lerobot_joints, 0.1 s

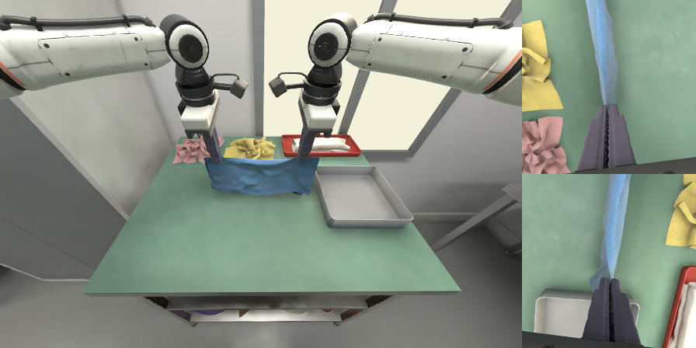R joints 110 26 -97 85 100 -89 -31, 533 -113 167, 15 0 -99, 99 0 15, 2. L joints 112 27 -101 86 102 -87 -33, 533 122 166, 15 0 -99, -99 0 -15, 2. Torso joints 302. Base. Head 0 43. Camera 153 0 456, 73 0 -68, 0 -100 0
{"right_j1.pos": 109.5, "right_j2.pos": 25.7, "right_j3.pos": -97.0, "right_j4.pos": 84.7, "right_j5.pos": 100.2, "right_j6.pos": -88.9, "right_j7.pos": -31.5, "right_grip.pos": 1, "left_j1.pos": 111.9, "left_j2.pos": 26.7, "left_j3.pos": -100.7, "left_j4.pos": 85.6, "left_j5.pos": 102.1, "left_j6.pos": -86.5, "left_j7.pos": -32.7, "left_grip.pos": 2, "t1.pos": 301.9, "forward.pos": 0.0, "left.pos": 0.0, "turn_left.pos": 0.0, "pan.pos": 0.0, "tilt.pos": 42.9}

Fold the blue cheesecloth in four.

{"right_j1.pos": 109.5, "right_j2.pos": 25.6, "right_j3.pos": -97.0, "right_j4.pos": 84.7, "right_j5.pos": 100.1, "right_j6.pos": -88.8, "right_j7.pos": -31.4, "right_grip.pos": 3, "left_j1.pos": 111.8, "left_j2.pos": 26.8, "left_j3.pos": -100.7, "left_j4.pos": 85.8, "left_j5.pos": 102.0, "left_j6.pos": -86.5, "left_j7.pos": -32.6, "left_grip.pos": 3, "t1.pos": 302.0, "forward.pos": 0.0, "left.pos": 0.0, "turn_left.pos": 0.0, "pan.pos": 0.0, "tilt.pos": 42.9}
